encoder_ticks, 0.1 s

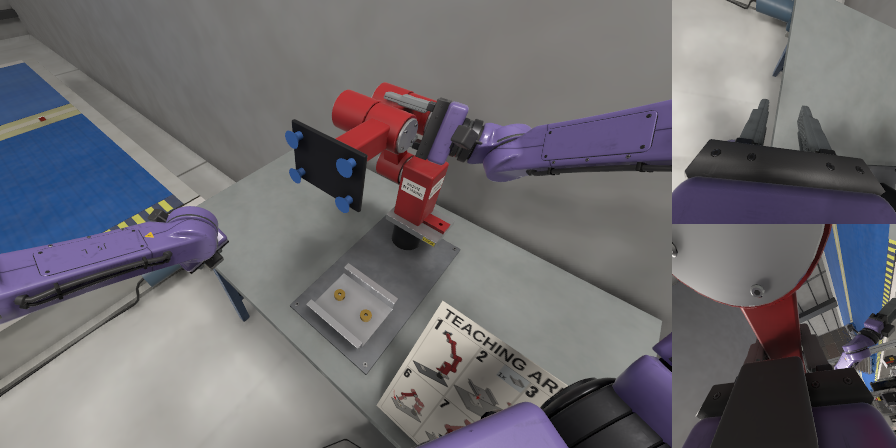R joints 169 39 -12 115 -109 65 128, 565 -263 490, 70 71 10, -18 31 -93, 45. L joints 101 31 65 99 -93 -80 -48, 598 130 195, 49 14 -86, 50 -85 15, 42. Torso joints 812. Base. Head -18 48. Camera 127 -26 747, 64 -21 -74, -31 -95 0
3969,2491,1914,3361,806,2782,3501,45,3199,2404,2789,3169,986,1142,1500,42,812,0,0,2048,1843,2594

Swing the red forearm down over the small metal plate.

3967,2503,1930,3447,859,2734,3330,34,3201,2408,2789,3174,985,1142,1501,42,812,0,0,2048,1844,2594
